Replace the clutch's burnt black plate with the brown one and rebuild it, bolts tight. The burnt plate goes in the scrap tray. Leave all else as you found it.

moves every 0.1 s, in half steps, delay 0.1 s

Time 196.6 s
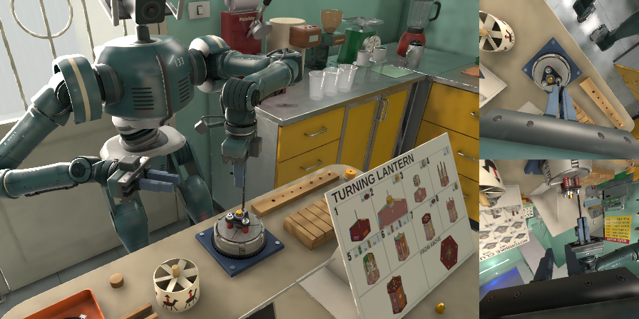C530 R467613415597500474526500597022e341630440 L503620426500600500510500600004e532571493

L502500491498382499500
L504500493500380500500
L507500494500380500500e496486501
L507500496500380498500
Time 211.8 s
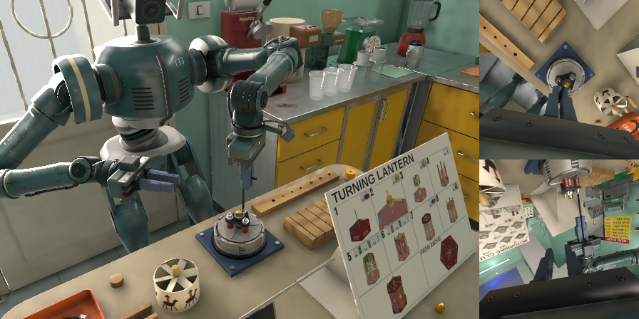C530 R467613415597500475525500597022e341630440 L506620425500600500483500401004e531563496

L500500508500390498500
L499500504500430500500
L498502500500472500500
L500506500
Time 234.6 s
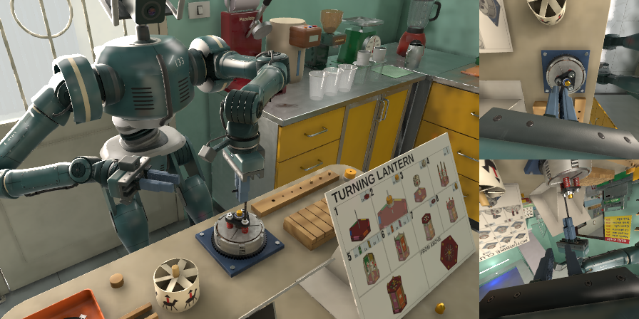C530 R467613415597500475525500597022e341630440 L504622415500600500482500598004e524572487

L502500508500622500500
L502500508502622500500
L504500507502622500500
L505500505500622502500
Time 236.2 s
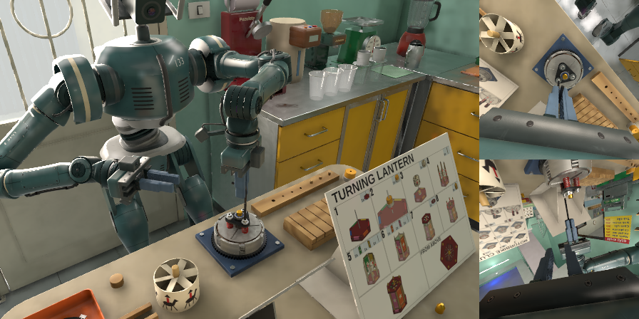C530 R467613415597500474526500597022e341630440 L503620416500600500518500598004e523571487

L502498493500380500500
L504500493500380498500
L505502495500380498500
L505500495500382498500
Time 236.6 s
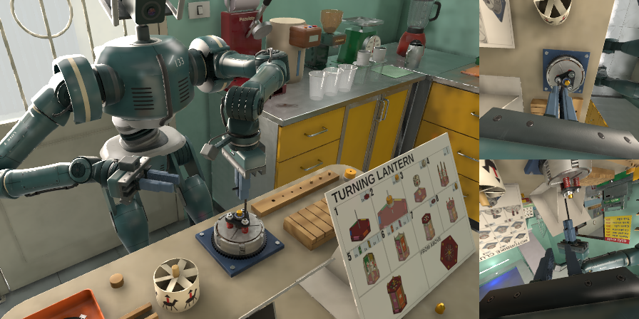C530 R467613415597500474526500597022e341630440 L504620414500600500436500577004e522570486

L507500496498382500500
L508500498498380500500
L510500500500380500500
L508498500500380498500e499486502
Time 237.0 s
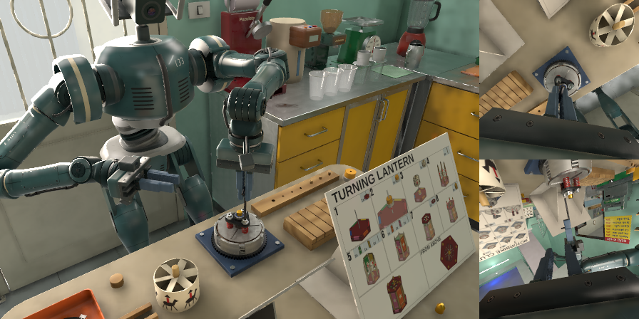C530 R467613415597500475525500597022e341630440 L506620414500600500400500500004e522569486

L507500502500380498500e501486504
L508500506500380500500
L506500507500382500500
L504498507500382500500
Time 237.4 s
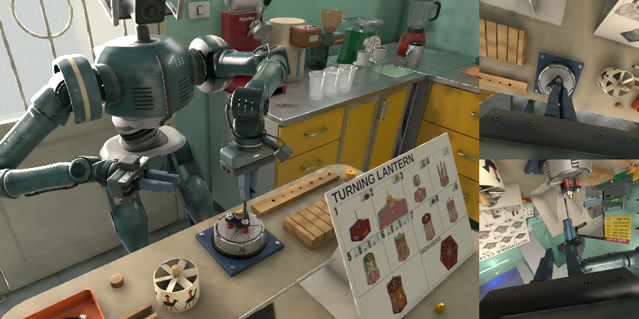C530 R467613415597500475525500597022e341630441 L507620414500600500436500423004e523567488

L502500508500380500500
L502500508500380500500
L500500508500380500500
L498500509500388500500
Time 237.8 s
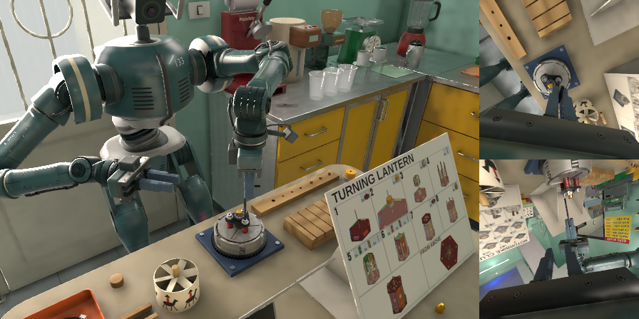C530 R467613415597500475525500597022e341630440 L508620416500600500518500402004e524564489

L497502505500428500500
hold
L500504500
L500506500
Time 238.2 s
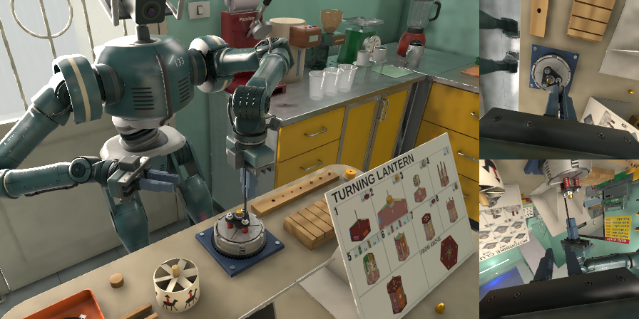C530 R467613415597500475525500597022e341630440 L507620417500600500557500418004e524564489

L500508500
L500508500
L500506500
hold
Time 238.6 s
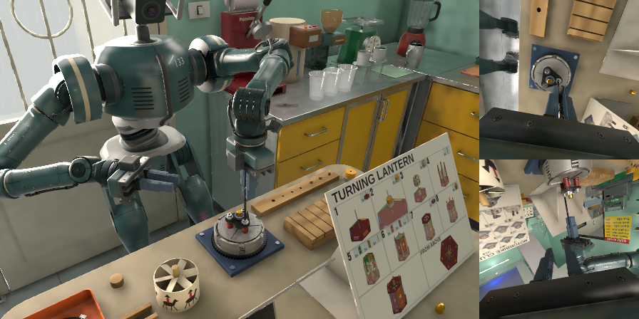C530 R467613415597500475525500597022e341630440 L507622417500600500557500418004e524564489

hold
L501500496500548500500
L502500493500598500500
L502500491500620500500
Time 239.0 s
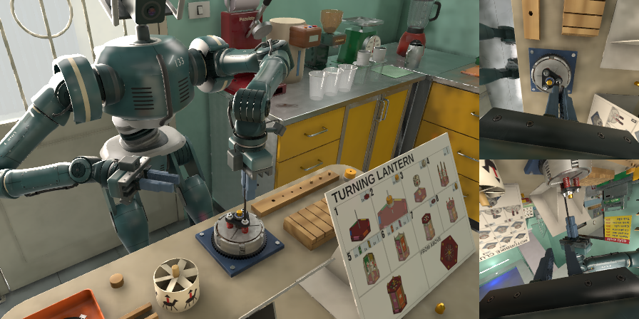C530 R467613415597500474526500597022e341630441 L507622416500600500526500403004e524566489

L500502492500622500500
L498502492500622500500
L496502493500622500500
L494500493500622500500e492504494
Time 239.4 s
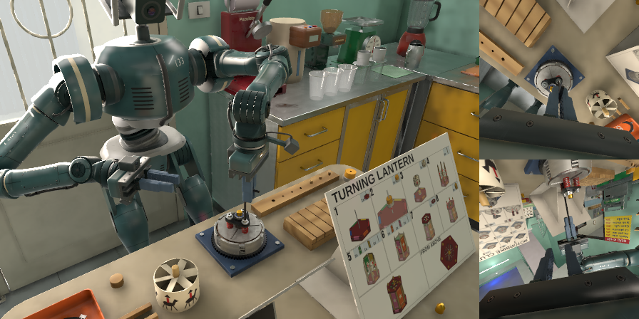C530 R467613415597500474526500597022e341630440 L507622415500600500441500419004e523568487

L494500493500620502500e493502496
L493500496500622502500
L491500498500622500500
L492500500500622500500
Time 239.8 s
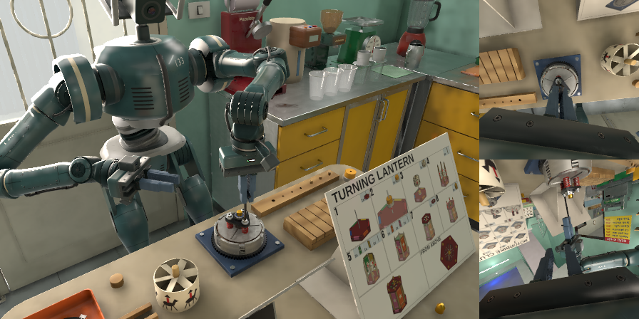C530 R467613415597500474526501597022e341630441 L506622414500600500400500495004e522569486

L492500502500622502500
L493500504500622502500
L493500506500622502500
L493500506500620502500
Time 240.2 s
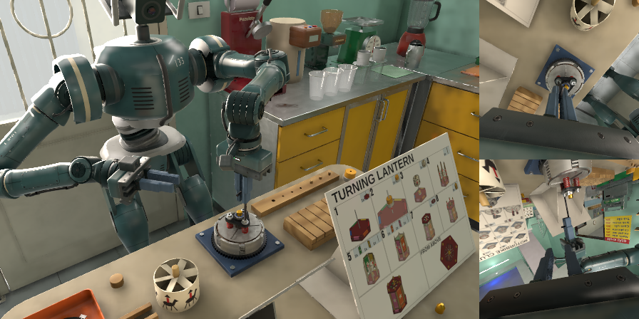C530 R467613415597500475525500597022e341630441 L504622414500600500433500575004e522571486

L496500507500622500500
L498500509500622500500
L500500508500620502500
L502500508502620501500
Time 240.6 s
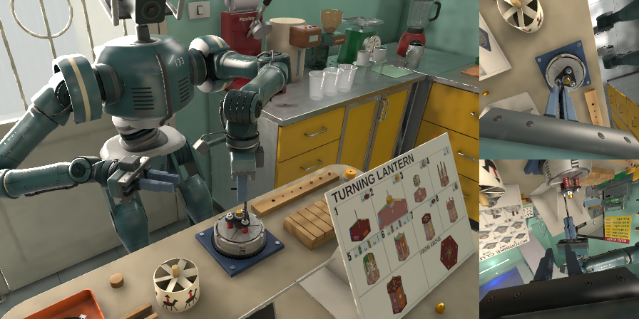C530 R467613415597500475525500597022e341630441 L504622416500600500515500599004e524572487

L502500508502622500500
L504500507500622500500
L505500505500622502500
L507500502500622502500
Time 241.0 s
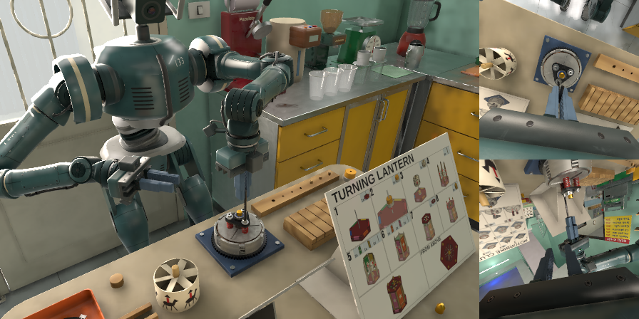C530 R467613415597500475525500597022e341630441 L505622417500600500586500550004e526573488

L507500502500614500500
L504494501
L500488500500502500500
L496486499500442500500
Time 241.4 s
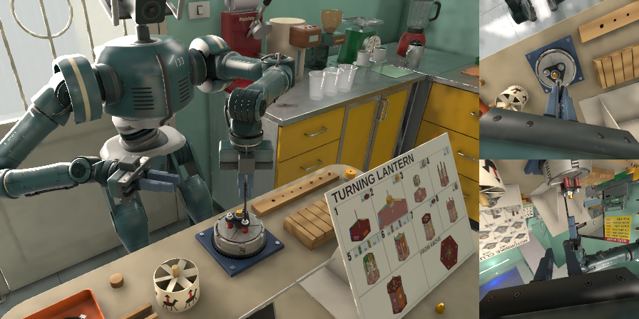C530 R467613415597500474526500597022e341630441 L505621418500600500600500506004e527574489

L493492498500402500500
L493500496500386500500
L494502493500382500500e491488496
L494500493500380498500
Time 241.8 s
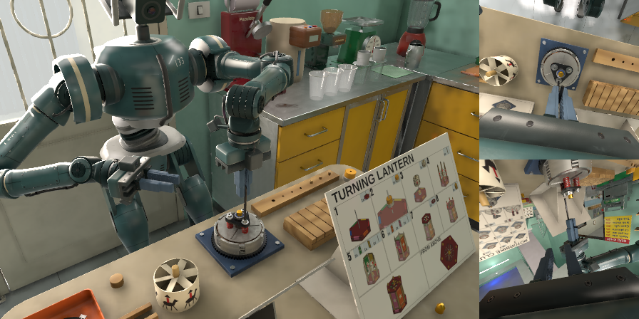C530 R467613415597500474526500597022e341630441 L504620417500600500567500574004e525572488

L496498493500380500500
L498500492500380500500
L500500492500380500500
L502500493500380498500
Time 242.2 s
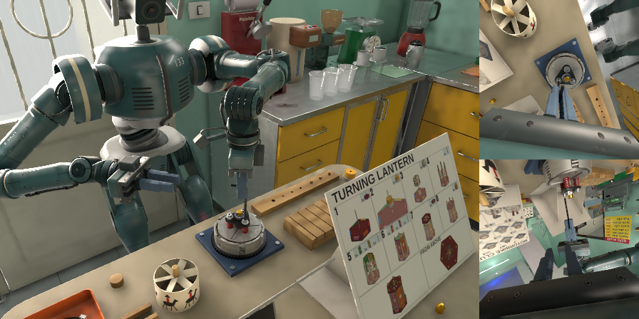C530 R467613415597500474526500597022e341630440 L503620415500600500485500599004e523570487

L504500493500380498500
L504500493500382500500
L505500495500382500500
L507500496500380498500
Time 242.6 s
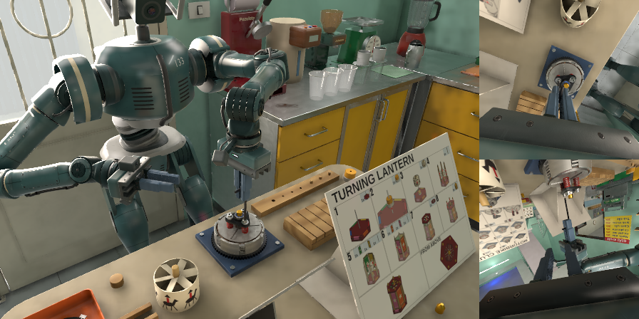C530 R467613415597500474526500597022e341630440 L504620414500600500415500552004e521570486

L510500498500380498500
L508500500500380498500
L509500502500380500500
L507500504500380500500
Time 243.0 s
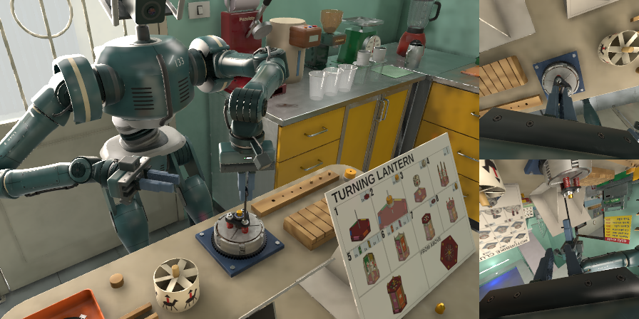C530 R467613415597500475525500597022e341630440 L506620414500600500405500468004e522569486

L507500504500380498500
L506500507500382498500e504482507
L504500507500380500500
L504498507500380500500
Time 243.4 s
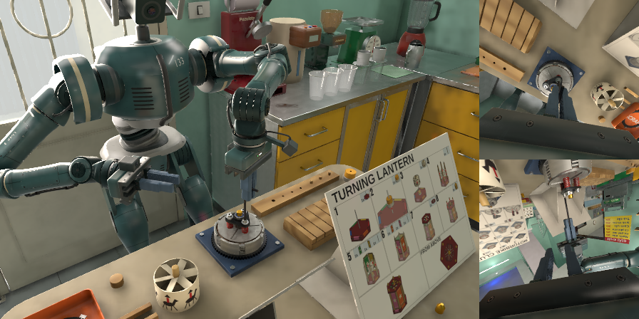C530 R467613415597500475525500597022e341630440 L507620415500600500464500407004e523566488

L502500508500380500500
L498500509500380498500
L498500509500388498500
L497500505500430500500
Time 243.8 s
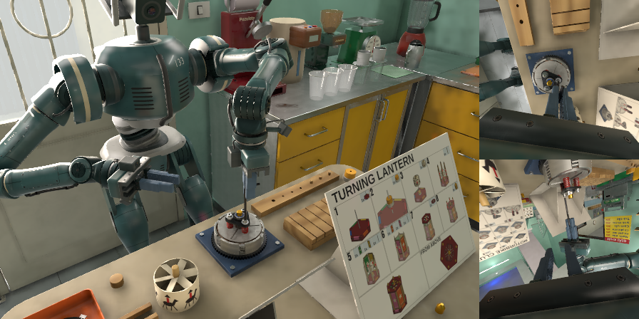C530 R467613415597500475525500597022e341630441 L507620417500600500547500412004e523563489

L500502502500474500500
L500506500
L500506500
L500506500
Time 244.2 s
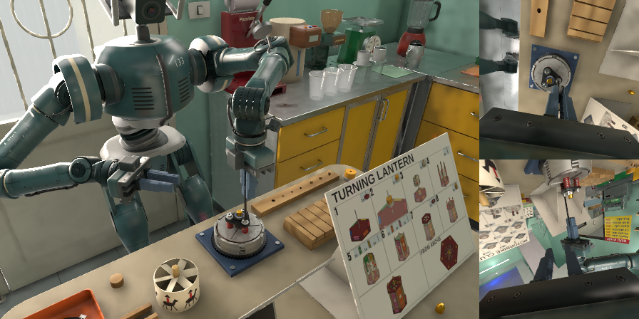C530 R467613415597500475525500597022e341630441 L507621417500600500557500418004e524563489

L500506500
L500506500
hold
hold
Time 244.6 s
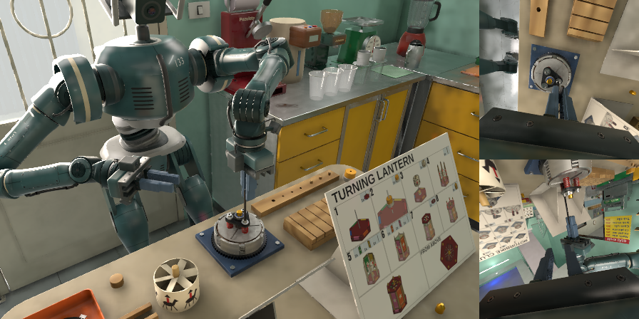C530 R467613415597500475525500597022e341630441 L507622417500600500557500418004e524563489

L501500496500548500500
L502500493500598500500
L502502491500620502500
L500502492500622502500
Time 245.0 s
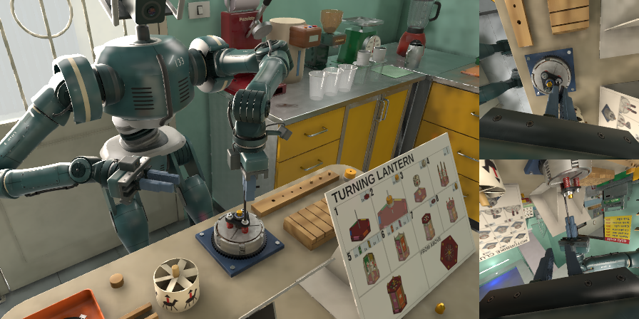C530 R467613415597500474526500597022e341630440 L507622416500600500504500400004e524566488

L498500492500622500500
L496500493500622500500
L494500493500622500500
L492500494500622502500
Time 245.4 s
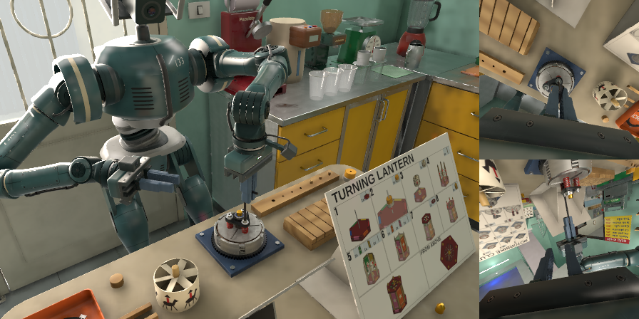C530 R467613415597500474526500597022e341630441 L507622414501600500424501435004e522568487

L493500496500620502500
L491500498500622502500
L492500500500622502500
L492500502500622502500
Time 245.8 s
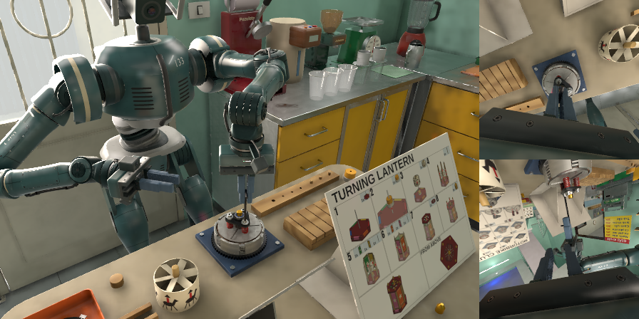C530 R467613415597500475525500597022e341630440 L505622414500600500402500517004e522570486

L493500504500620502500
L493500506499620502500
L493500506500622502500
L496500507500622500500
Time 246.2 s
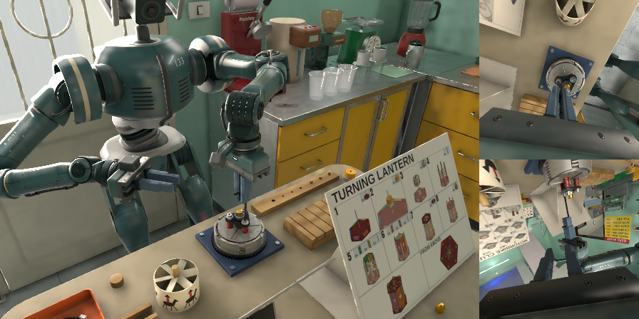C530 R467613415597500475525500597022e341630440 L504622415500600500451500587004e523572486

L498500507500622500500
L500500508500622502500
L502500508500622502500
L502500508500622502500
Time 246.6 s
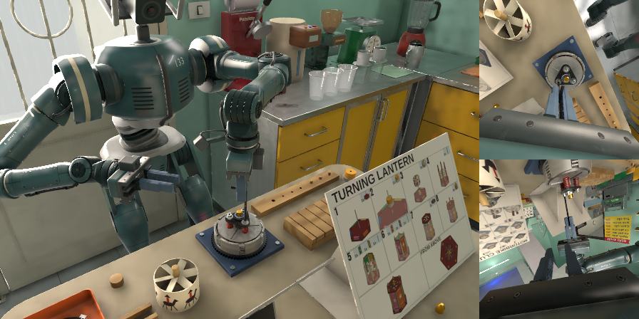C530 R467613415597500475525500597022e341630441 L504622416500600500537500593004e525573488

L504500507500622500500e507498504
L505500505500622500500
L507500502500622502500
L507500502500612500500
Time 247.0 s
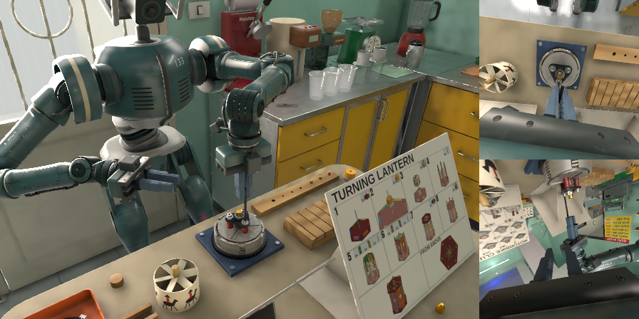C530 R467613415597500475525500597022e341630440 L505622418500600500596500529004e526573489

L504494501500562500500
L500488500500502500500
L496486499500442500500
L491490498500402498500
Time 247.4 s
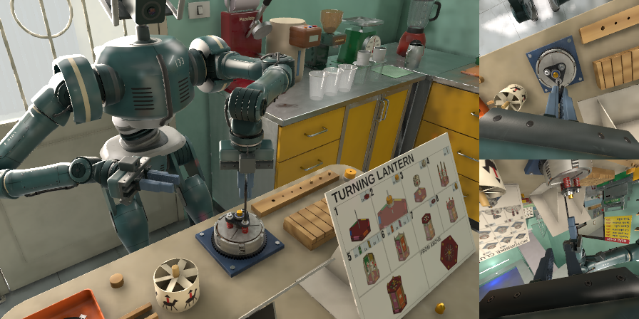C530 R467613415597500474526500597022e341630440 L505620418500600500598500520004e526573489

L493500496500384500500
L494502493500382500500
L496500493500380500500
L496500493500380498500
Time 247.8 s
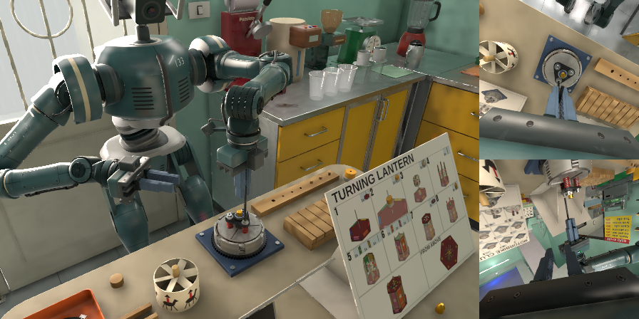C530 R467613415597500474526500597022e341630440 L504620416500600500549500587004e525572488

L498500492500380498500
L500500492500380500500
L502500493500380500500e491488496
L504500493500382498500
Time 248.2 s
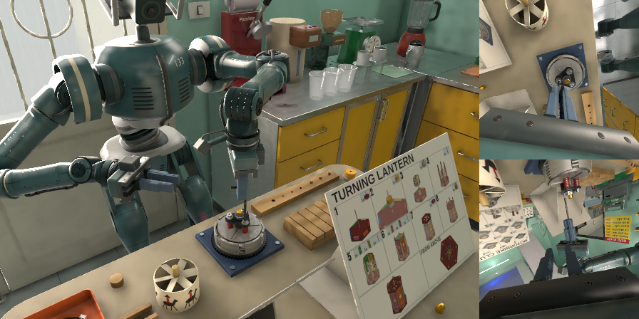C530 R467613415597500474526500597022e341630440 L504620415500600501464499593004e522570486

L504498493500382498500
L505500495498380500500
L507500496498380499500
L510500500500380498500
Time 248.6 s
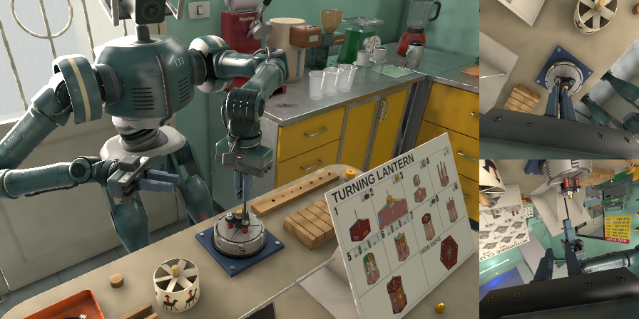C530 R467613415597500475525500597022e341630440 L505620414500600500405500532004e522569486

L508500500500380500500
L509500502500380500500
L509500502500380500500
L507500504500382500500
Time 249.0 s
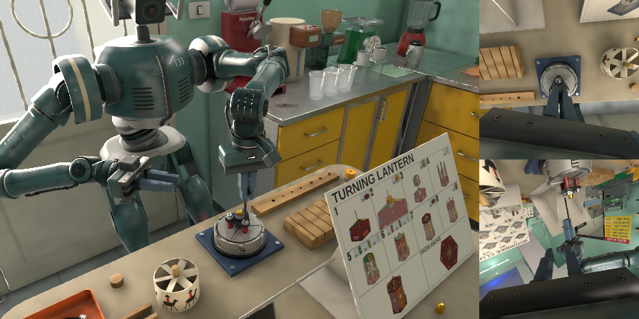C530 R467613415597500475525500597022e341630440 L507620414500600500415500448004e522568487

L504500507500382500500
L504500507500380498500
L504500507500380498500
L500500508500380500500
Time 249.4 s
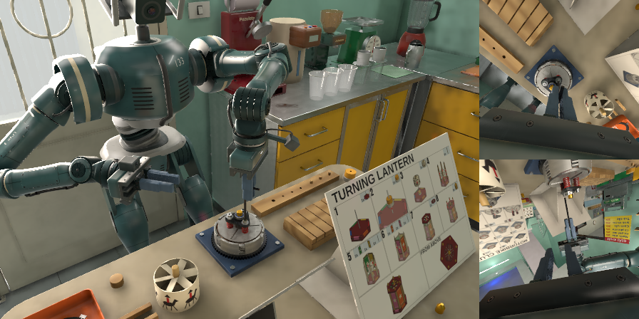C530 R467613415597500475525500597022e341630440 L507620415500600500485500401004e523566488

L500500508500380500500e500480506
L498498509500388500500
L497500505500430500500
L499502502500474500500
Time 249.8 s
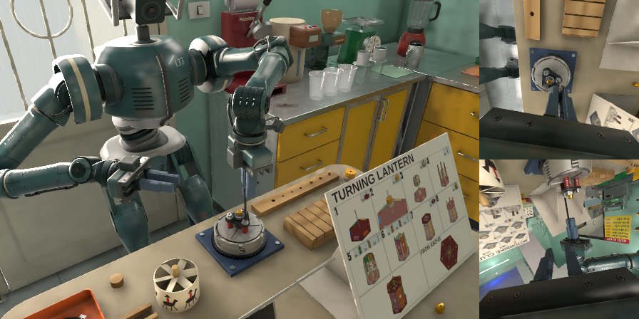C530 R466613415597500475525500597022e341630440 L507620417500600500555500417004e523562490

L500506500
L500508500
L500508500
L500506500
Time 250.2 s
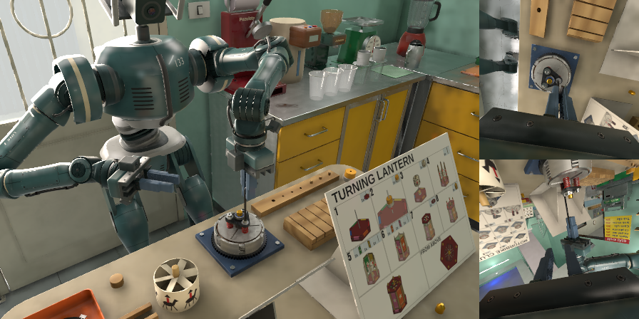C530 R467613415597500475525500597022e341630440 L507622417500600500557500418004e524563489

L500504500
hold
hold
L501500496500548500500
L502500493500596502500
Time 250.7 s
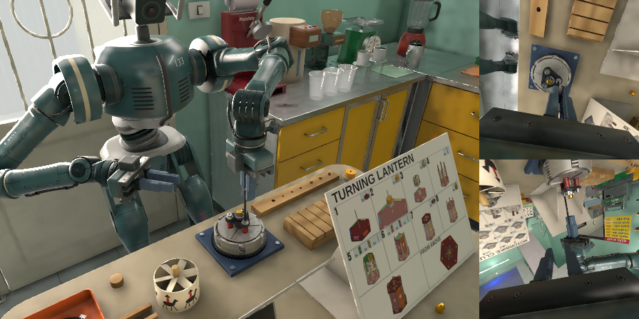C530 R467613415597500475525500597022e341630440 L507622417500600500554500416004e524564489

L502500491500616502500
L500500492500618500500
L498500492500620500500
L496500493500620500500
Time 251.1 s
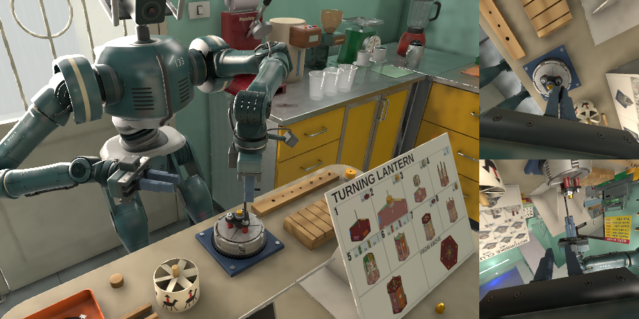C530 R467613415597500474526500597022e341630440 L507622415500600500473500404004e523567488

L494500493500620500500
L495500495500618502500
L493500496500618502500
L491500498500618502500
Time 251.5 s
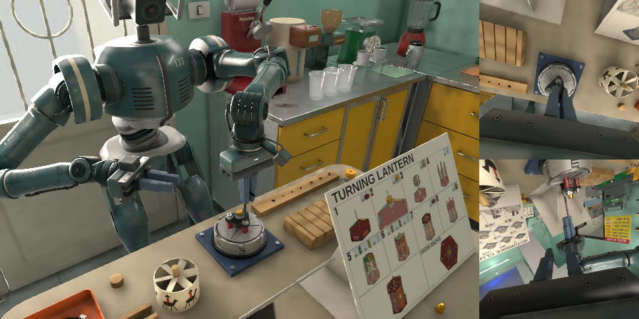C530 R467613415597500474526500597022e341630440 L506622414500600500409500459004e522569486

L492500500500620500500
L492500500500620502500
L492500502500618502500
L493500504500618502500
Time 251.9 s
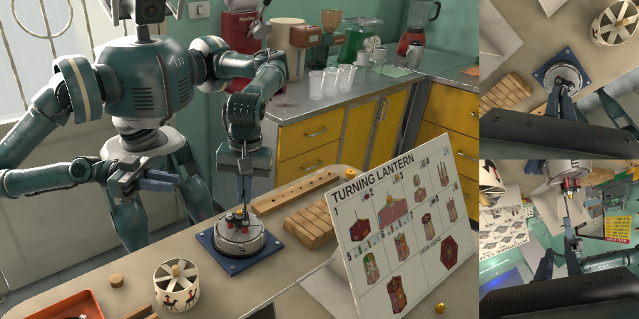C530 R467613415597500475525500597022e341630440 L505622414500600501410500543004e522571486

L493500506499618502500
L496500507499618502500
L498500507500618502500
L498500507500620502500
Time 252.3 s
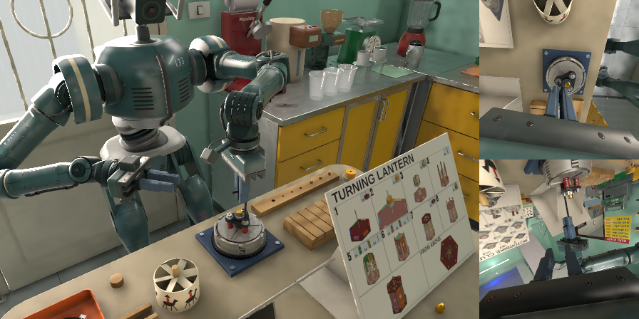C530 R467613415597500475525500597022e341630440 L504622415500600500474500597004e524572487

L500500508500620500500
L502500508500618500500
L503500505500618502500
L505500505500616502500
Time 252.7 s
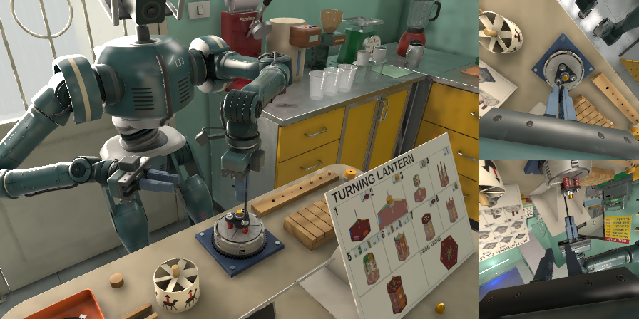C530 R467613415597500475525500597022e341630440 L504622417501600500557500582004e525573488

L505500503500598502500
L505500503500578500500e502494501
L502500501500562500500
L502500501500552500500
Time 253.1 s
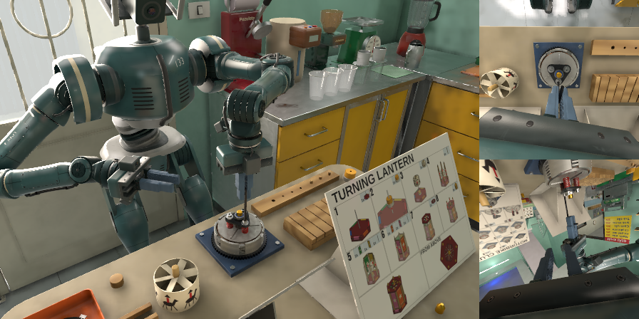C530 R467613415597500474526500597022e341630440 L505622418500600500596500529004e526573489

L502500500500542500500
L500500500500532500500
L500500500500518500500
hold
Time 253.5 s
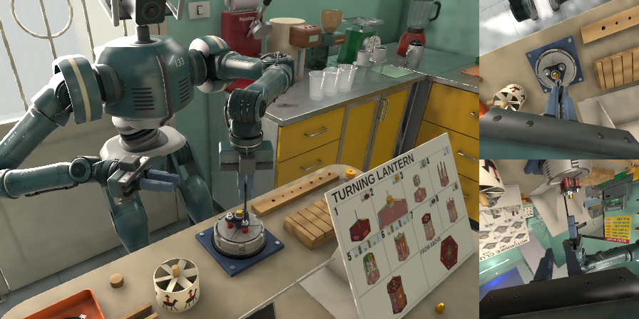C530 R467613415597500475525500597022e341630440 L505622418500600500600500504005e527573489

hold
hold
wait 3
L498500499500488500500
L498500499500472500500
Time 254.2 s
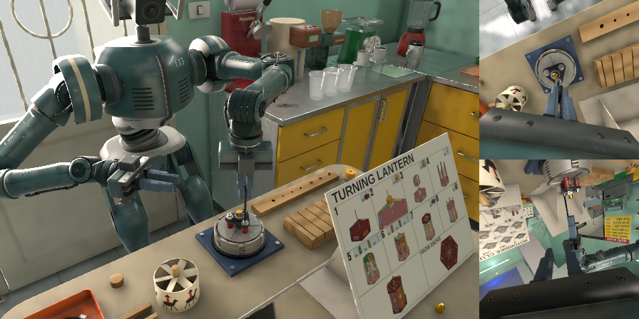C530 R467613415597500475525500597022e341630440 L505622418501600500600499507005e527573489

L498500499500464500500
L498500500500464500500
L500500500500476500500
L500498500
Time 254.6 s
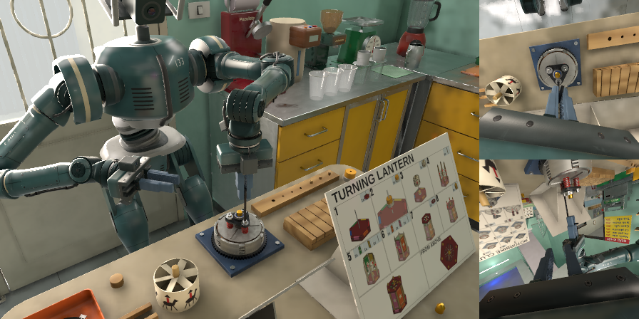C530 R467613415597500474526500597022e341630440 L505622418500600500596500529004e526573489

hold
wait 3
L500498500
L500496500
L500494500
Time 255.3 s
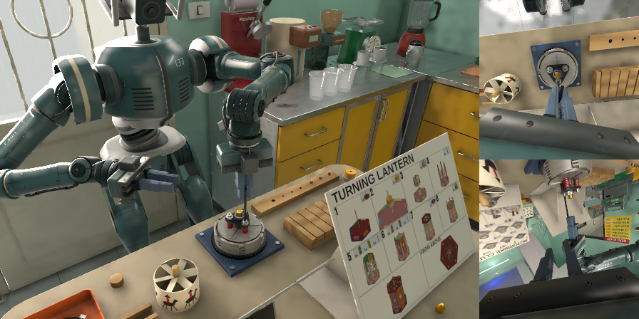C530 R467613415597500475525500597022e341630440 L505622418500600500596500529004e526573489

L500494500
L500494500
L500494500
hold
